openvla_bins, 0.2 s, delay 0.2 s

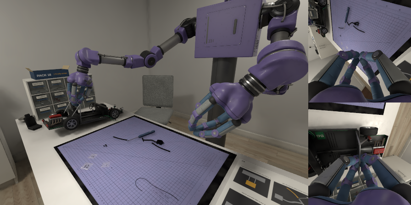R -453 2 824, -26 96 11, -96 -25 -10, 0, tips 0 -8 179, 8 -2 179, -1 7 180, -9 1 180. L 137 81 463, -60 65 48, 77 29 57, 9, tips 0 14 179, 13 0 179, 0 -14 179, -14 0 179. Camera 390, -3 -95 -31

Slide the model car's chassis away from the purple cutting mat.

126 132 127 128 129 129 0 128 128 128 128 128 128 128 128 128 128 128 128 128 128 128 128 128 128 11 128 128 128 128 128 128 128 128 128 128 128 128
